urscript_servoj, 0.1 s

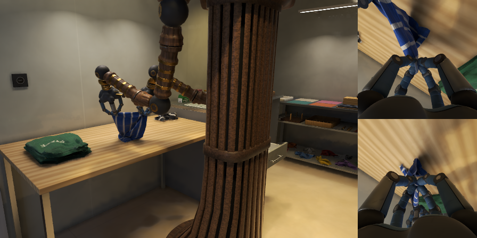R joints -39 5 1 116 -11 -102 -63, 550 49 997, 37 4 -93, -11 99 0, 12, tips 0 -16 174, 13 1 172, -1 15 173, -14 -2 172. L joints -28 17 40 105 13 -109 -30, 665 195 1002, 21 -35 -91, -88 33 -33, 2, tips 0 13 175, 10 1 172, 0 -9 172, -10 4 174. Torso joints 549. Base. Camera -720 1041 1319, 68 -70 -22, -72 -69 0
servoj([-0.6784, 0.0890, 0.0259, 2.0212, -0.1994, -1.7744, -1.1031]) # right
rq_move(240) # right
set_thumb([0.000, -0.016, 0.174]) # right
set_index([0.013, 0.001, 0.172]) # right
set_middle([-0.001, 0.015, 0.173]) # right
set_ring([-0.014, -0.002, 0.172]) # right
servoj([-0.4890, 0.2882, 0.7027, 1.8393, 0.2230, -1.9102, -0.5196]) # left
rq_move(252) # left
set_thumb([0.000, 0.013, 0.175]) # left
set_index([0.010, 0.001, 0.172]) # left
set_middle([0.000, -0.009, 0.172]) # left
set_ring([-0.010, 0.004, 0.174]) # left
set_torso([0.549])
set_base([0.000, 0.000, 0.0000])

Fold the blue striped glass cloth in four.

servoj([-0.6720, 0.0849, 0.0145, 2.0523, -0.2579, -1.7910, -1.2014]) # right
rq_move(255) # right
set_thumb([0.000, 0.005, 0.160]) # right
set_index([-0.017, 0.000, 0.150]) # right
set_middle([0.000, -0.015, 0.150]) # right
set_ring([0.016, 0.000, 0.150]) # right
servoj([-0.5253, 0.2572, 0.7432, 1.8969, 0.2942, -1.9063, -0.3821]) # left
rq_move(255) # left
set_thumb([0.000, -0.010, 0.158]) # left
set_index([-0.020, -0.001, 0.148]) # left
set_middle([0.000, 0.022, 0.148]) # left
set_ring([0.022, 0.000, 0.147]) # left
